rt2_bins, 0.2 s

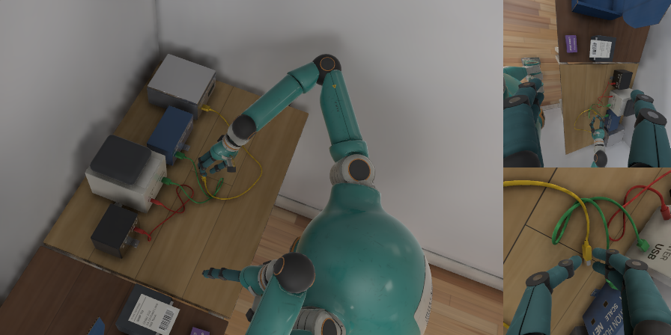R 506 -200 867, 34 25 -91, 70 57 42, 15, tips 0 -17 146, 12 16 146, -12 15 146. L 278 227 1185, 38 0 -92, 92 0 38, 126, tips 0 75 145, 12 -74 147, -12 -74 147. Base. Camera 253 540 2221, 8 -51 -86, -94 -33 11

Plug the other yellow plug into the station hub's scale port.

0 129 130 117 128 128 128 224 128 128 128 128 128 128 128 128 128 128 128 128 128 128 128 0 128 128 128 128 128 128 128 128 128 128 128 128
